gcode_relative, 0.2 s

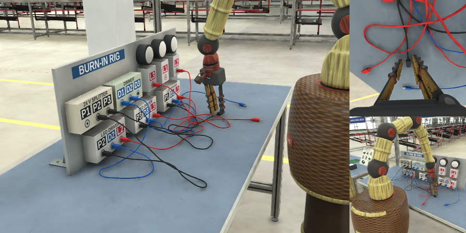R 402 -338 34, -15 -16 -98, 71 -71 0, 30. Camera 572 1162 558, 1 -94 -35, -100 1 -4

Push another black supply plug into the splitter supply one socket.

G91 G1 X0.0 Y-0.2 Z-6.9 A0.2 B-0.1 C0.2 S30.0
